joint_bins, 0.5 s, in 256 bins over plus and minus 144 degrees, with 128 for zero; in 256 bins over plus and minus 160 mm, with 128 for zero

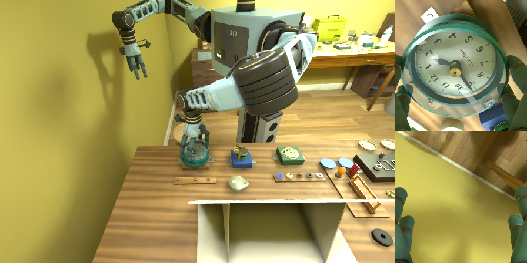R joints -20 111 21 116 108 -81 -58, 404 -349 1117, 0 0 -100, 0 100 0, 112, tips 19 -66 131, 19 66 131, -19 66 131, -19 -66 131. L joints 97 33 -123 123 -102 63 -65, 337 97 930, 0 0 -100, -92 -40 0, 104, tips 19 53 133, 19 -68 130, -19 -66 130, -19 52 134. Torso joints 795. Base. Camera 560 572 1444, -34 -69 -64, -87 49 -6

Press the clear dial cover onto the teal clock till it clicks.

128 128 128 128 128 128 128 255 128 128 128 128 128 128 128 128 128 128 128 128 127 128 127 127 127 127 128 205 128 128 128 128 128 128 128 128 128 128 128 128 128 128 128 128
